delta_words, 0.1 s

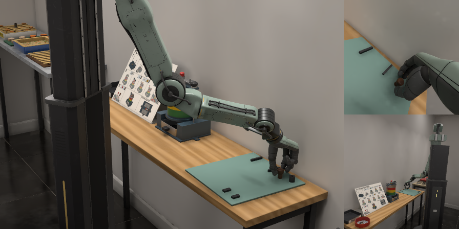R 401 921 1902, 0 100 0, 79 0 62, 36, tips 20 28 148, 30 83 150, 9 84 150, -14 48 80. Base. Camera 966, 0 35 94, 100 0 0

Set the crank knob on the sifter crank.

R right 0 close 6t500504500i500496500m500495500r500500501
